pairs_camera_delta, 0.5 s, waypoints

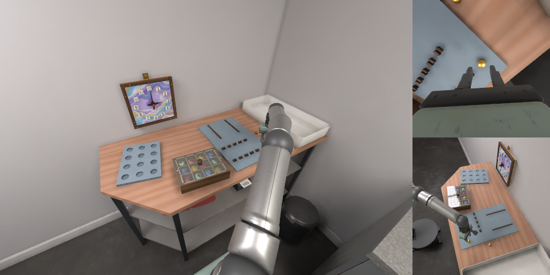R 367 19 989, 2 72 70, 97 16 -19, 39. Camera 704, 0 -78 -62

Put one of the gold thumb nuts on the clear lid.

position x=+2 y=+37 z=+33 rotation rx=+0.1 ry=-0.2 rz=-0.5
